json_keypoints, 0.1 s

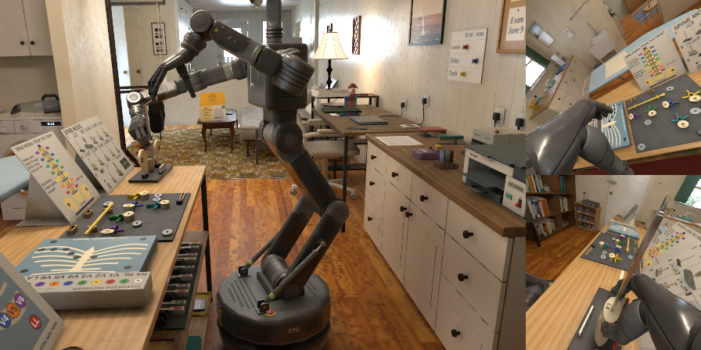R 481 -290 914, -36 15 -92, 37 93 1, 41, tips 15 18 124, 24 72 125, 6 75 125, -10 43 56, -22 41 51. L 422 350 1178, -1 3 -100, -100 0 1, 96, tips 15 12 123, 21 -106 124, 4 -106 125, -13 -107 122, -28 -104 102. Base. Camera 554 1690 1297, -28 -92 -27, -96 30 -2
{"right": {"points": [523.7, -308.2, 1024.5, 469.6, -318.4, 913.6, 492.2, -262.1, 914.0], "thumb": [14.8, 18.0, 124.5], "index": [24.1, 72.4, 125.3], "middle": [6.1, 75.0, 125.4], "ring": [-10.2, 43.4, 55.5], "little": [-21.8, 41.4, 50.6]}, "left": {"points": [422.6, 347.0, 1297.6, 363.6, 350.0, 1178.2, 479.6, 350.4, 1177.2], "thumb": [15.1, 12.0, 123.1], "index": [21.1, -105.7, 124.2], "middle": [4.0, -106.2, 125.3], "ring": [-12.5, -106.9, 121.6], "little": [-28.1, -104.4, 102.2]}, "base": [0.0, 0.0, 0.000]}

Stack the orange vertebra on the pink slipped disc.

{"right": {"points": [524.0, -308.4, 1025.9, 472.4, -312.6, 915.1, 490.1, -268.5, 915.4], "thumb": [14.8, 17.0, 124.5], "index": [24.1, 73.4, 125.3], "middle": [6.1, 76.0, 125.4], "ring": [-10.5, 42.8, 55.6], "little": [-21.1, 40.9, 51.1]}, "left": {"points": [422.9, 346.9, 1297.6, 363.8, 349.9, 1178.1, 479.8, 350.3, 1177.1]}, "base": [0.1, 0.1, 0.000]}
